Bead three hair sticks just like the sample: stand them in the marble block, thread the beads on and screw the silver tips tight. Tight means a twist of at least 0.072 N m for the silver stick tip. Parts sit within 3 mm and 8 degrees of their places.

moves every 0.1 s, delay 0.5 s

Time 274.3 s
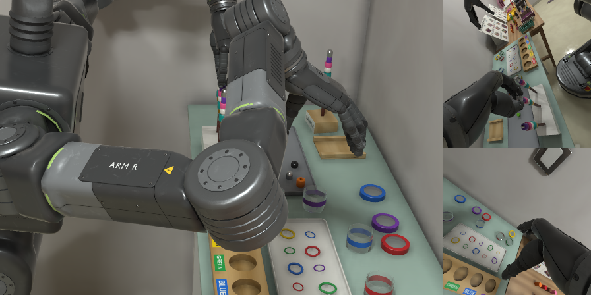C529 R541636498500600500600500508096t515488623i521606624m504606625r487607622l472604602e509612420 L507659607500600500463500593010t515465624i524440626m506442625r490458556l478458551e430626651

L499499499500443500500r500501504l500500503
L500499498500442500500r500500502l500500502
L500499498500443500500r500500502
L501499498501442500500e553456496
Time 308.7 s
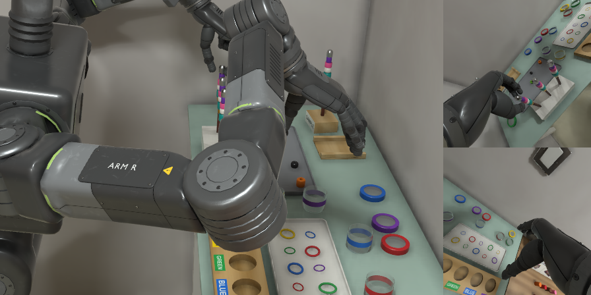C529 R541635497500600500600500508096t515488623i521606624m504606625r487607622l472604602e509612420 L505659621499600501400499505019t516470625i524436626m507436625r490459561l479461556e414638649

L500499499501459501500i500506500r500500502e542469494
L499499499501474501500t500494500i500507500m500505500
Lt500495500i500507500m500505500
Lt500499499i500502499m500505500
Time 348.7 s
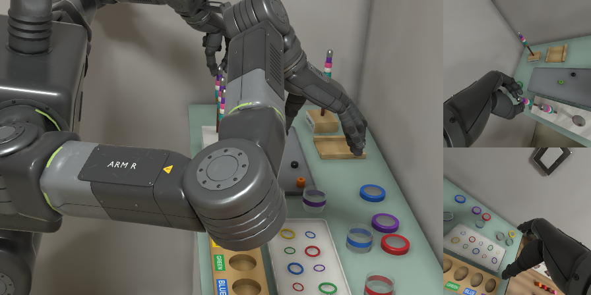C529 R541636497500600500600500508096t515488623i521606624m504606625r487607622l472604602e509612420 L505659621500600501445501417013t515467624i524440625m507439625r490460566l479461560e434623651

Lt501492497i499502498m499503498r500500498l500500498
Lt501491497i499503498m500504498r500500497l501500497
L499498499500502500500t501493498r500500497
L499498499500510500500m500504499r500500497l501499497
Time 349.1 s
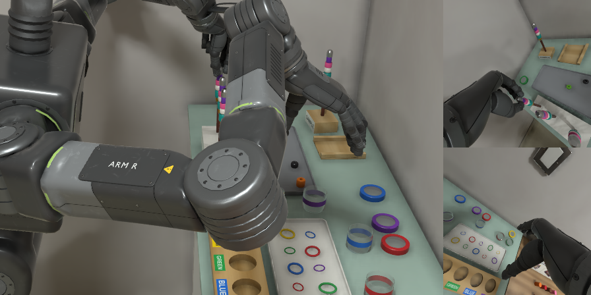C529 R541636498500600500600500508096t515488623i521606624m504606625r487607622l472604602e509612420 L505659621499600500456500410008t515466625i524445626m507442626r490460566l479461560e437622651

L499498499500521499500r500500497
L498498500500534499500r500500497l500500498
L497498500500545500500t500493498m500504498r500500497l500500498e455530500
L498499500500551500500t500492498i499505498m500504498l500500498
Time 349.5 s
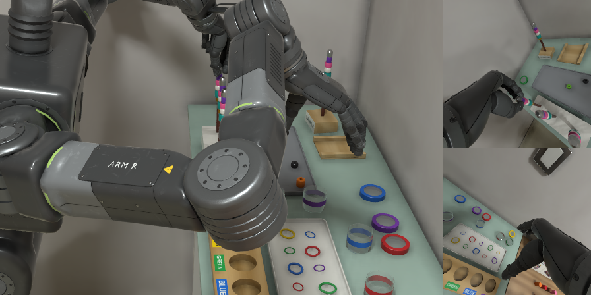C529 R541636498500600500600500508096t515488623i521606624m504606625r487607622l472604602e509612420 L505659621499600500455500411006t515465624i524446625m506442625r490460564l479461558e436622651

L499499500500553499500t499490497m500504498r500499497l500499498e461532494
L499498500500553499500l500499498
L499498499499553499500
L500499500499553500500r499499499l500499499e495509498
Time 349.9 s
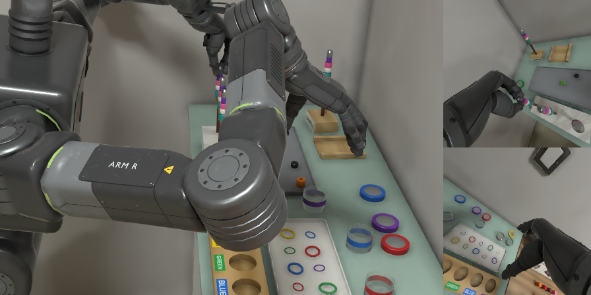C529 R541636498500600500600500508096t515488623i521606624m504606625r487607622l472604602e509612420 L505659621499600500434500425006t516465624i524446625m506443625r490460561l479460555e429626651

L500498500499553500500
L501498500500553499500
L500499499500551499500r500498499
L500498499500543499500
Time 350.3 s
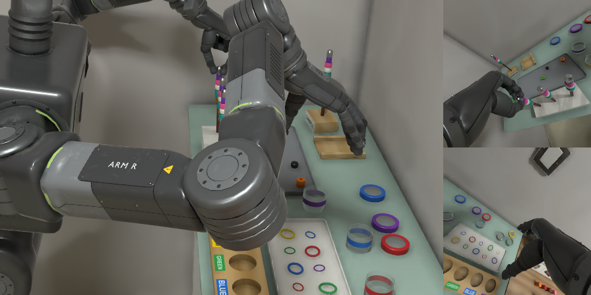C529 R541635498500600500600500508096t515488623i521606624m504606625r487607622l472604602e509612420 L505659621499600501400500493005t515465624i524446625m507443625r490459557l479459552e413638649

L500498499499532500500t499493498i499504499r500499499
L500499500500519500500t500498500i500501500m500501500r500501500
L499499500500508500500t500501500i500499500m500499500
L499499499500492500500t500501500
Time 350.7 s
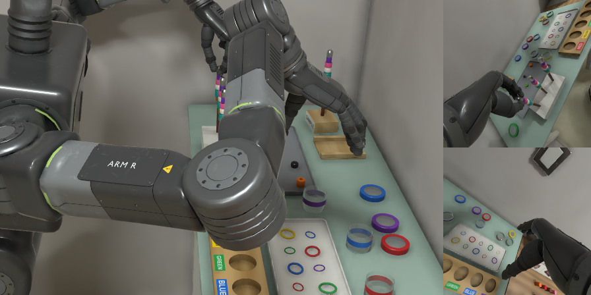C529 R541636498500600500600500508096t515488623i521606624m504606625r487607622l472604602e509612420 L505659621500600501420500560005t515465624i524446625m507443625r490458557l478459551e417636650

L498499499500479500500t500502500i500498500m500498500
L498499499501464500500t500502500i500498500m500497500e482519496
L498498499501454500500t500504500i500496500m500495500
L499498498500448500500t500502500i500495500r500501502l500501501
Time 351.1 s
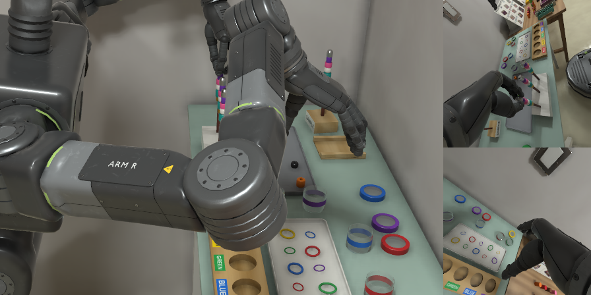C529 R541636498500600500600500508096t515488623i521606624m504606625r487607622l472604602e509612420 L505659622501600500449500586006t516466624i524445626m507443625r490458556l478459551e422631651

L499498497500446500500i500495500r500503503l501502503
L499499497500447500500m500499500r500501506l501502505e496501500
L500499498500446499500i499498500l500500504
L500499498500446500500r500501503l500500502
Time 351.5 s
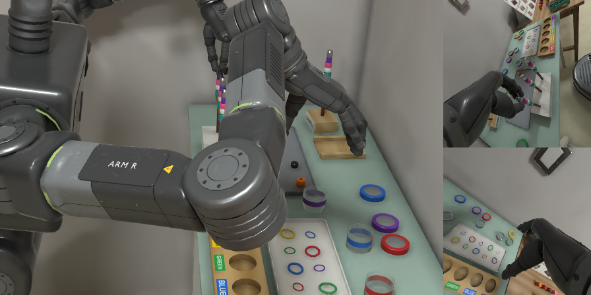C529 R541636498500600500600500508096t515488623i521606624m504606625r487607622l472604602e509612420 L505659622500600501424499565012t516468624i524443626m507440625r490458556l478459551e416637650

L501497498500446500500r500500502l500500502
L501498498500447500500t499501500r500500502
L501499498501448500500t499498500i500503500m500502500r500499503l501500503
L500499498501457501500t500496500i500505500m500504500e544470498
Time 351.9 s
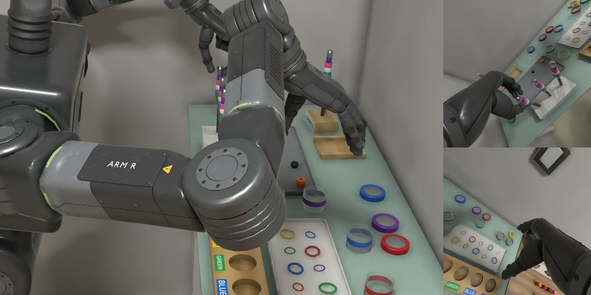C529 R541636497500600500600500508096t515488623i521606624m504606625r487607622l472604602e509612420 L504659621499600501400499499018t516470624i524437625m507437625r490460561l479461555e414638649

L500499499501467501500i500505500m500504500
L499499500500482501500t500496500i500506500m500505500
L499500499500492501500t500496500i500506500m500505500
Lt500501500i500506500m499500500
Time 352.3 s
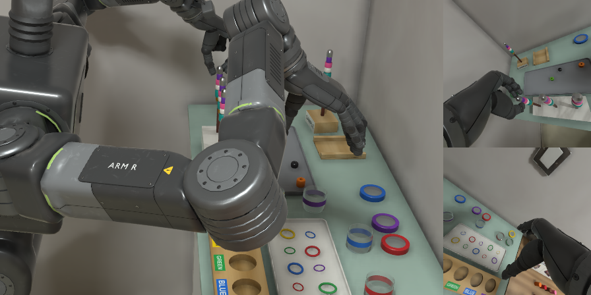C529 R541635498500600500600500508096t515488623i521606624m504606625r487607622l472604602e509612420 L505659621500600500421500439018t515470624i523437625m507437625r490460564l478461557e423630651

Lt500497499i500502499m500501499
Lt501492497i499502498m500503498r500500498l500500498
Lt501490497i499502498r500500497
Lt501493498i499502499r500500497l500500497
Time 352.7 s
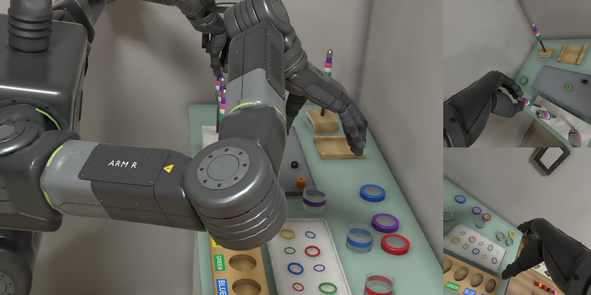C529 R541636498500600500600500508096t515488623i521606624m504606625r487607622l472604602e509612420 L505659621500600500457500410009t515466624i524443626m507442625r490459566l479461560e437622651

L499498499500501500500t501493498i499504499r500500497
L499498499500509500500r500500497l501499498
L499498499500520500500r500500497l501499498
L498499499500534499500r500500497l500499498
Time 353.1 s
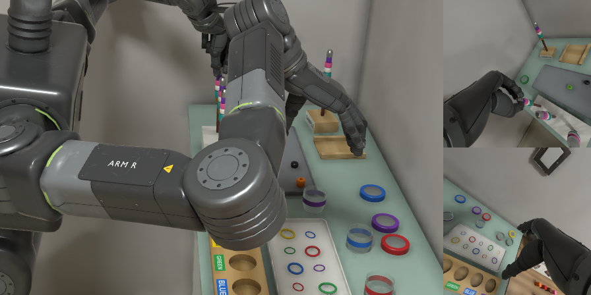C529 R541636498500600500600500508096t515488623i521606624m504606625r487607622l472604602e509612420 L505659621499600500458500409007t515465624i524445625m506442625r490459565l479461559e437621651

L498499500500545499500t500493498l500500498e454530501
Re500502501 L497499500500551499500t499492498r500499497l500500498e454535498
L498498500500553500500i499504498m499504498l500499498
L499498500500553499500t499491497i499505498
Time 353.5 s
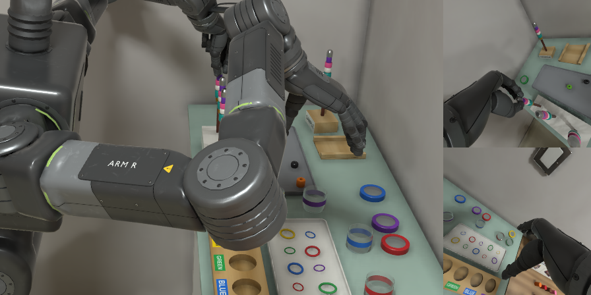C529 R541636498500600500600500508096t515488623i521606624m504606625r487607622l472604602e509612420 L505659621499600500451500413007t516465624i524445626m507442625r490460561l479460556e434623651

L500499500500552499500t499490497m500505498r499499499l500499499e480518495
L500498500499553499500t498491497
L500498500499553500500r500499499l500500499
L500499500499553500500r500499499
